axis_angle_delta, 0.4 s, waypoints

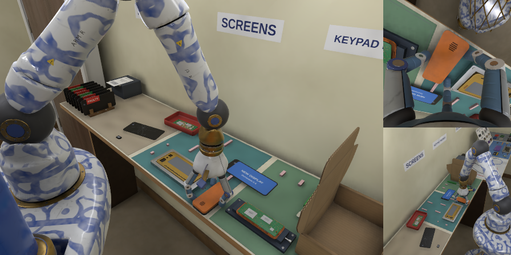R 95 -385 835, 0 0 -100, 79 61 0, 73, tips 0 -45 147, 39 22 146, -39 22 146. Base. Camera -416 -290 1360, 85 -8 -51, -10 -100 -1

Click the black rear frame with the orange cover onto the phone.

position: 0.0 0.0 -0.1; rotation: 0.20 0.97 0.14 0.1; gripper: 4.9; thumb: 0.0 0.5 -0.1; index: -0.8 -0.5 0.0; middle: 0.8 -0.5 0.0
base: 0.0 0.0 0.0
